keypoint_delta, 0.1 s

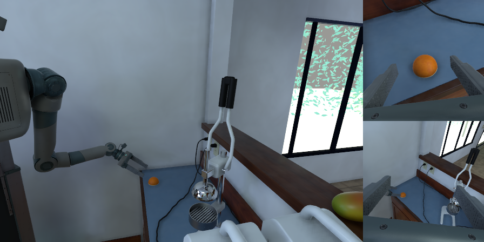R -420 -76 460, 53 36 76, 81 2 -58, 128. L -229 662 1143, 84 54 -3, -3 0 -100, 104. Camera 751, 1 27 96, 100 -3 0

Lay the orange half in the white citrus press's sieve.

L505506499500499505500499496
